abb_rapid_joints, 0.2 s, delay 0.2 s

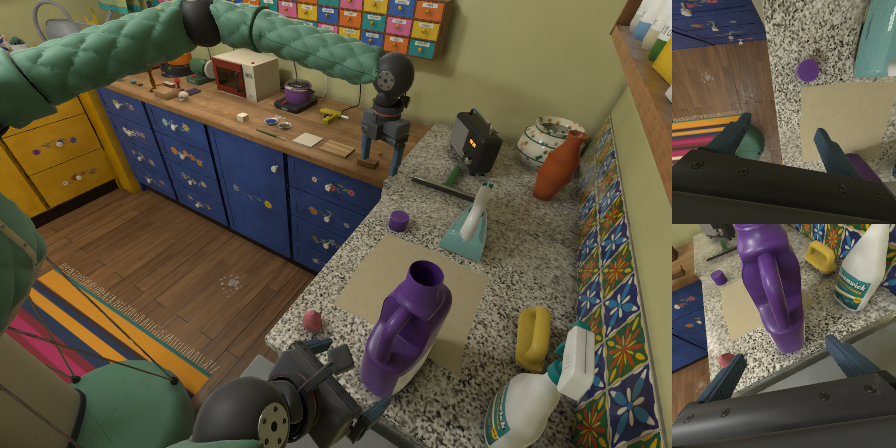R joints -45 114 30 123 -126 22 -130, 753 -345 158, 68 37 -63, 48 -88 0, 110. L joints 107 25 -109 72 108 -83 70, 956 119 228, 0 0 -100, 45 -90 0, 88. Torso joints 681. Camera 660 -535 639, 21 72 -66, 97 -24 5
T_ROB_R: MoveAbsJ [-45.4,113.9,30.3,123.1,-126.2,22.0,-129.8], vmax, fine, tool0;
T_ROB_R: g_MoveTo 110.0;
T_ROB_L: MoveAbsJ [107.1,24.8,-109.5,71.7,108.4,-83.5,69.7], vmax, fine, tool0;
T_ROB_L: g_MoveTo 88.0;
Set_torso [681.3];

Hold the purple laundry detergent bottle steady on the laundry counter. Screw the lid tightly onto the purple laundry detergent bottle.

T_ROB_R: MoveAbsJ [-55.0,112.3,36.3,120.3,-139.4,16.3,-123.2], vmax, fine, tool0;
T_ROB_L: MoveAbsJ [100.3,18.4,-110.0,57.5,107.0,-80.8,69.9], vmax, fine, tool0;
